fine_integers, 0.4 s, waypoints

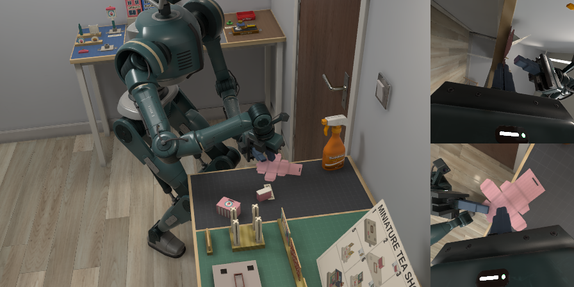R 510 -171 45, 7 28 -96, 96 -26 -1, 0. L 467 -147 0, 77 -64 1, 0 2 100, 0. Base. Camera 1005 -1358 1060, -41 69 -59, 88 47 -6
50979,-17094,4473,-23332,-17806,-3408,0,46654,-14672,1,14479,6909,6754,24,0,0,0

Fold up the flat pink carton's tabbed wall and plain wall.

50982,-17100,4446,-23331,-17804,-3404,48,46342,-14980,-93,14284,7516,7338,234,1,-5,-1
